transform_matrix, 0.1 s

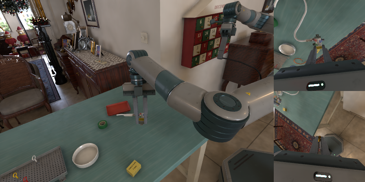R 442 181 275, -21 38 -90, 40 -80 -44, 11. L 350 767 151, -26 16 -95, -55 -84 1, 24. Camera -71 964 580, 78 -35 -51, -46 -88 -9
right matrix: 0.891 0.401 -0.214 0.442 0.454 -0.804 0.384 0.181 -0.019 -0.439 -0.898 0.275; gripper: 0.011
left matrix: 0.797 -0.547 -0.255 0.350 -0.524 -0.837 0.156 0.767 -0.299 0.009 -0.954 0.151; gripper: 0.024

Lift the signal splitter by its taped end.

right matrix: 0.891 0.400 -0.215 0.442 0.454 -0.804 0.384 0.181 -0.019 -0.439 -0.898 0.275; gripper: 0.000
left matrix: 0.799 -0.547 -0.250 0.350 -0.526 -0.837 0.151 0.763 -0.292 0.011 -0.956 0.159; gripper: 0.001
